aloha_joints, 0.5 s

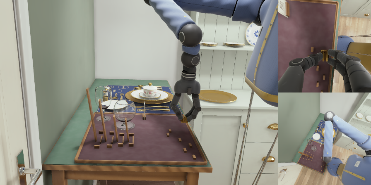R joints 100 8 -116 133 -72 -7 21, 438 9 89, 2 -11 -99, -98 -19 0, 12, tips 0 -16 176, 15 18 178, -15 19 178. Torso joints 893. Base. Camera 474 1110 510, 15 -95 -28, -99 -16 3
[1.742, 0.143, -2.020, 2.328, -1.251, -0.119, 0.363, 0.08, 0.000, -0.016, 0.176, 0.015, 0.018, 0.178, -0.015, 0.019, 0.178, 0.893, 0.000, 0.000, 0.000]

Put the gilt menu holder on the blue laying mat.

[1.800, 0.371, -2.066, 2.309, -1.237, -0.095, 0.116, 0.00, 0.000, -0.009, 0.174, 0.015, 0.013, 0.176, -0.015, 0.014, 0.176, 0.894, 0.000, 0.000, 0.000]
